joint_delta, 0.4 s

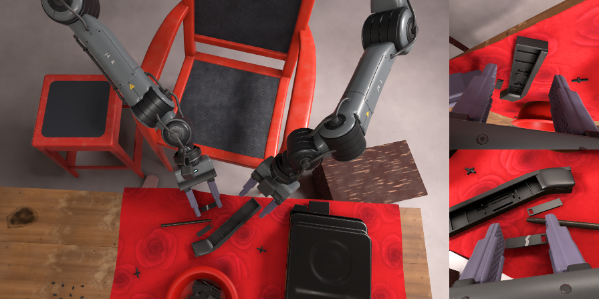R joints 59 33 -87 79 -9 -25 -102, 695 -90 31, 75 36 -55, 44 -90 2, 47. L joints 55 13 -46 60 -58 -33 55, 682 27 55, 41 -40 -82, 71 71 0, 60. Torso joints 306. Base. Camera 815 -46 871, -31 -1 -95, -5 100 1

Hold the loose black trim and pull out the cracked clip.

R489492498488518493501499 L476565547643396475596500 B500500500
